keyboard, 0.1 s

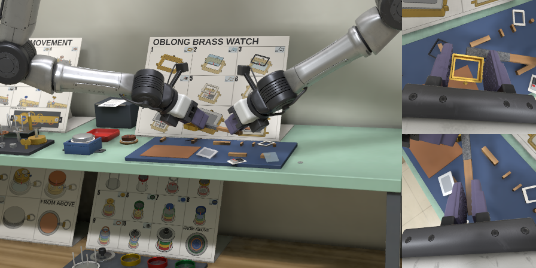R 62 394 1586, -54 57 61, 74 -1 67, 11. L -35 394 1667, 62 59 52, 65 0 -76, 45. Base. Camera 1331, -1 25 97, 100 5 0

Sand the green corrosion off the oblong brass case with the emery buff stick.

R> a13 w14 x11 L> x10
